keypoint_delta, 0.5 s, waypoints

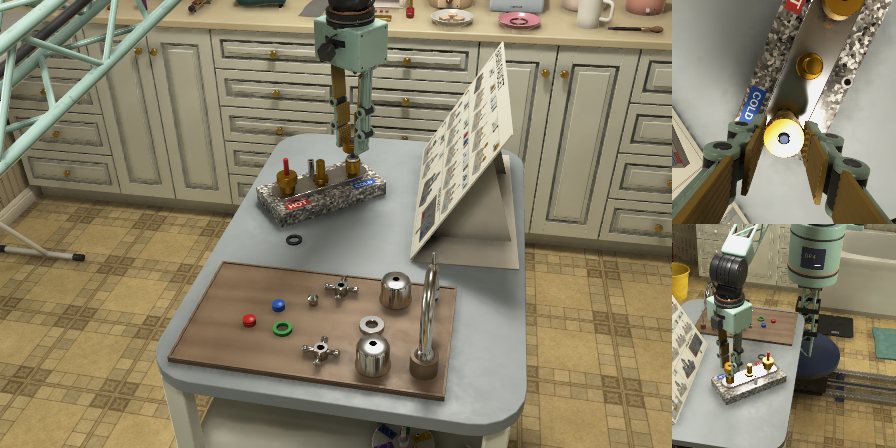R 16 644 1256, 0 100 0, -70 0 72, 38. Base. Camera 765, -1 56 83, 100 3 0

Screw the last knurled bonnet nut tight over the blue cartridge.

R500513500475500526525500474 B500500500
